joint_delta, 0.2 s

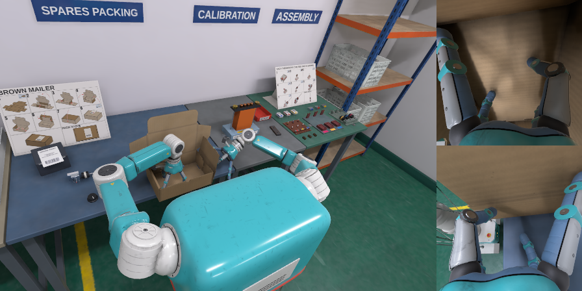R joints 40 51 -34 93 -68 69 -102, 465 -174 837, -6 83 -55, 61 -41 -68, 58, tips 0 -36 123, 100 0 104, 0 36 123, -95 0 110. L joints 78 23 -69 80 -103 88 110, 481 32 795, 1 -2 -100, 77 64 -1, 79, tips 0 46 123, 96 0 109, 0 -46 123, -91 0 113. Torso joints 360. Base. Camera -255 329 1663, 64 -45 -63, -48 -87 14

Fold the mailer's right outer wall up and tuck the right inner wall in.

R481513504539490450584501t500500500i503500496m500501500r499500499 L490494488489489489496502t500501500i500500500m500499502r497500497 T499 B500500500
